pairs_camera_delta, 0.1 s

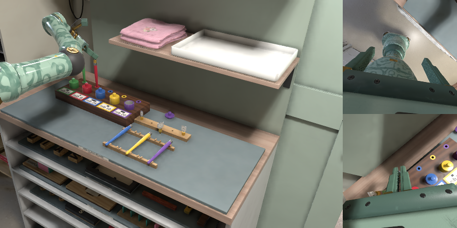R -326 -248 1439, 58 46 67, 49 47 -74, 5. L -689 -242 1100, -4 85 52, 99 10 -7, 110. Base. Camera 1609, 5 -85 -52

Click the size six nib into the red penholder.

R: position x=-1 y=+0 z=+1 grip=+25 | L: position x=+0 y=+0 z=+0 | base forward=+0 left=+0 turn_left=+0.0
